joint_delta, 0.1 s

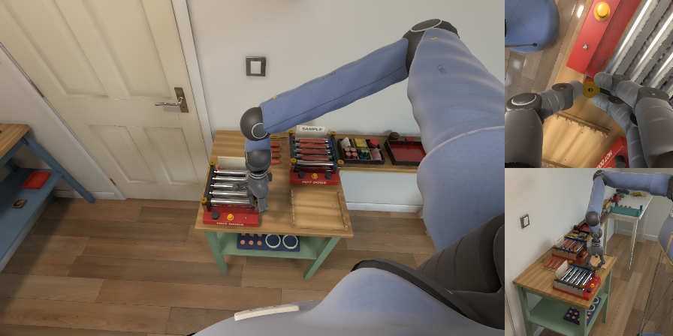R joints 88 42 -115 125 -69 -16 170, 542 -192 119, -1 0 -100, 100 1 -1, 12, tips 0 -19 176, 15 16 177, -15 15 178. Torso joints 884. Base. Head -19 51. Camera 129 -32 874, 59 -20 -78, -33 -94 0

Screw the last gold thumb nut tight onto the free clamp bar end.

R500499500502497496519488t500501500i500499500m500500500 B500500500
